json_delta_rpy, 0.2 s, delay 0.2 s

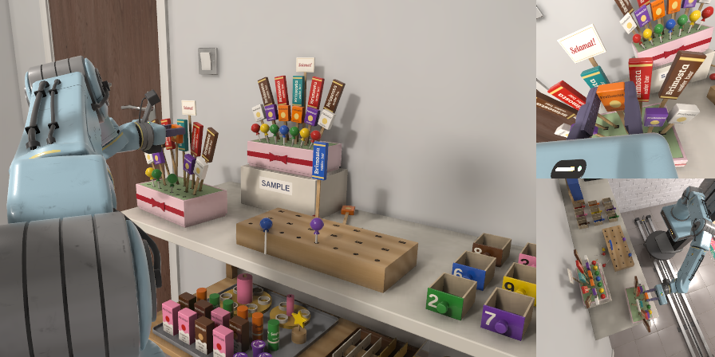R 641 551 227, 99 -10 1, -10 -99 -8, 33. Base. Camera -94 -319 391, 76 61 -25, 63 -78 1

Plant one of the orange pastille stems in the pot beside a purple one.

{"arm": {"grip": 0.38}}
